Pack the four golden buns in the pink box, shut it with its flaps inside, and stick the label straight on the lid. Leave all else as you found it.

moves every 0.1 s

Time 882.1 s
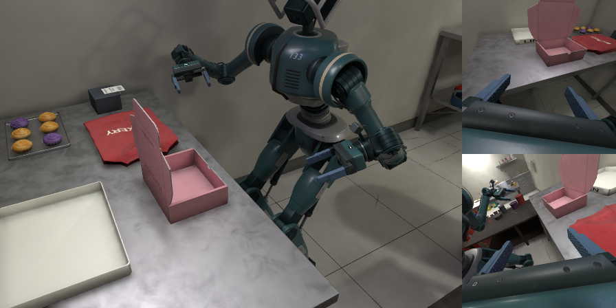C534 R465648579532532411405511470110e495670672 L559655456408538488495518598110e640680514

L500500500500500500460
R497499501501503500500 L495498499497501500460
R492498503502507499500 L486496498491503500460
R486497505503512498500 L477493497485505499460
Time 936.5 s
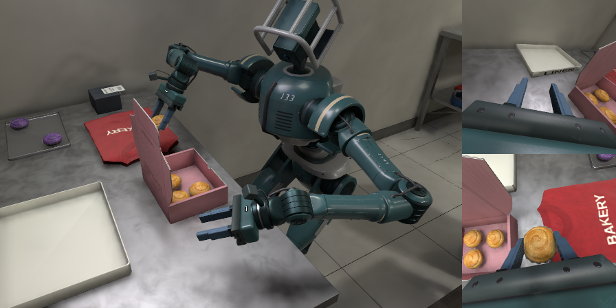C534 R438654520451582469443497582057e448626609 L483651397405531505505498600045e607648415

B497509493
B497509493
B497508494
B497507494
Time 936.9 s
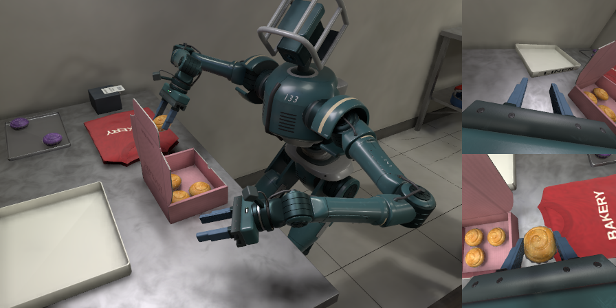C534 R441654520451582470445497583057e453626609 L483650397405531507507498600045e607648412

B498506495
B499505496
B499504497
hold
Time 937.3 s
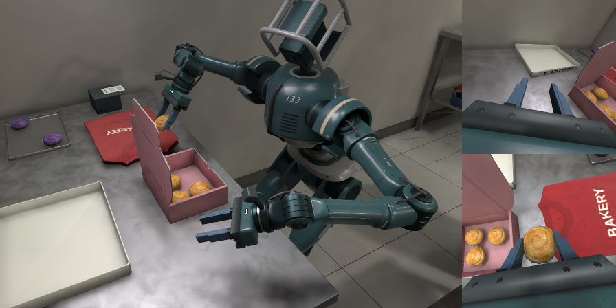C534 R442654520450582471446497584057e455626609 L483651396405531508508498600045e607648410

hold
B499502499
B499505496
B498507494
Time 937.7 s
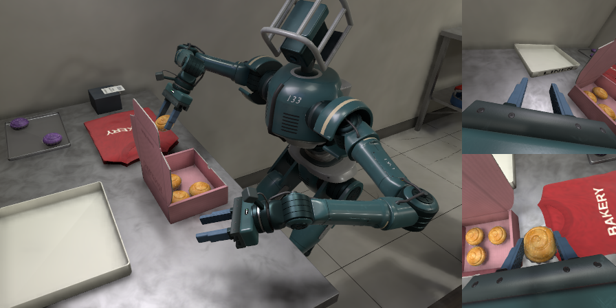C534 R443654520450582471447497585057e457626609 L483650396405531509509498600045e607648409

B497508494
B497508494
B498507494
B498506495
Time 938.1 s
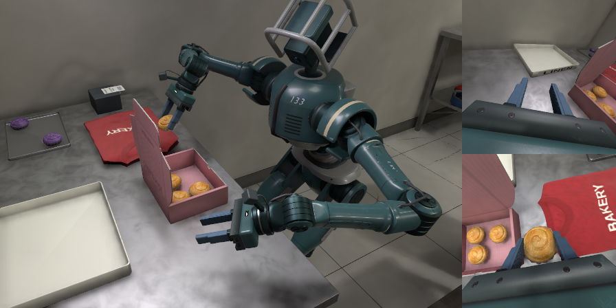C534 R446654520449582472448497585057e461626608 L483651395405531511511498599045e607648406

hold
hold
hold
hold
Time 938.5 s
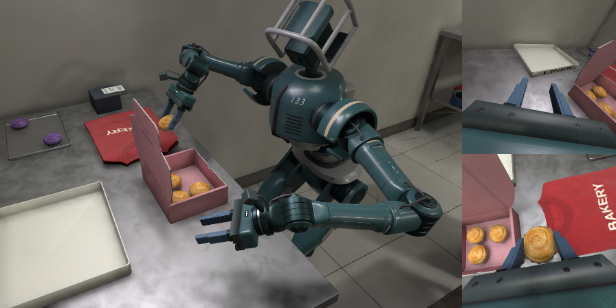C534 R446654520449582472448497586057e462626608 L483650395405531511511498599045e608648405

hold
R506503489500499499500
R513506477
R518508466500498498500
